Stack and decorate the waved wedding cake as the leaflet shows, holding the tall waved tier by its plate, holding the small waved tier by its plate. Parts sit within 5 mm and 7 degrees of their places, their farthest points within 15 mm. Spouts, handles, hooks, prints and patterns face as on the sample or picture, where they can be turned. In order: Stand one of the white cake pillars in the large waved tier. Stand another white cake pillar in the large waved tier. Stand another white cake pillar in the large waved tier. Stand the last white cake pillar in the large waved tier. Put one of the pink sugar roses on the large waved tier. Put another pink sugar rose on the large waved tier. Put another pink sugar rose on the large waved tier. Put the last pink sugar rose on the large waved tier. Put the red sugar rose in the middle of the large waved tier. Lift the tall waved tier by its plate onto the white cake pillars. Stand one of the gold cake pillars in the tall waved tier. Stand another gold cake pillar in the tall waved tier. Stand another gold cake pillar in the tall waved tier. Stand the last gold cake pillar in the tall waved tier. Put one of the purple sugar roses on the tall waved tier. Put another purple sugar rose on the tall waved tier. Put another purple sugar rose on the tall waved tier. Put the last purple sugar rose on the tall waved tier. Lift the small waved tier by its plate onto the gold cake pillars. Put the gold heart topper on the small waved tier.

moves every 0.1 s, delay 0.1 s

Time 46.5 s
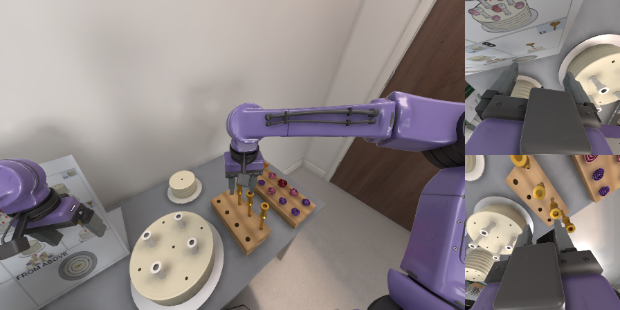C539 R505593324499600500599501511047e582527293 L395607295500600500598500521094e364560218

R548526543e527526506
R545535540
R543540539
R541543537
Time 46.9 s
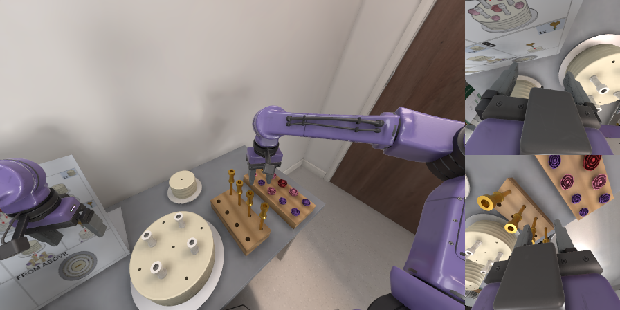C539 R521601338499600500599501511047e591536294 L395607295500600500598500521094e364561217

R541544536e516529507
R538543534e514528507
R534541530e511526507
R523534521
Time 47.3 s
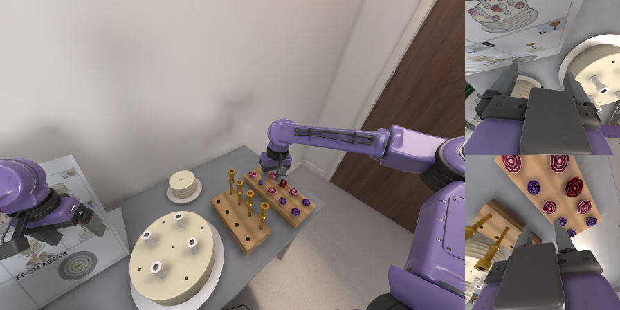C539 R535616350500600500599500511047e597545297 L395606295500600500598500521094e364560217

R513526511
R505515504
R501507501
hold
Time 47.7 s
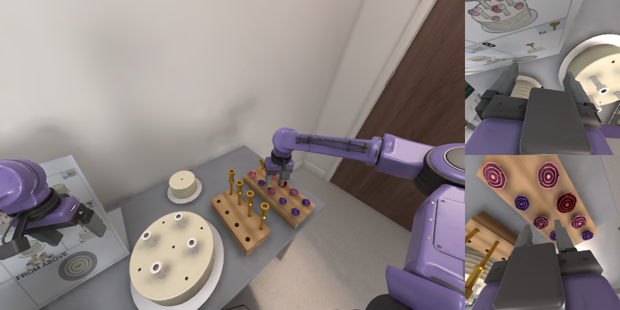C539 R540624355500600500599500511047e599550298 L395607295500600500598500521094e365560217

hold
hold
R499505497
R497512495
R497520494
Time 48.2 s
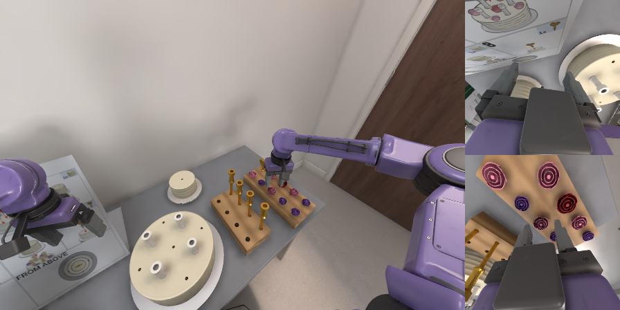C539 R539625354500600500599500511047e599550298 L395607295500600500598500521094e365560218

R498524496
R499523497
R500519499
R500511500
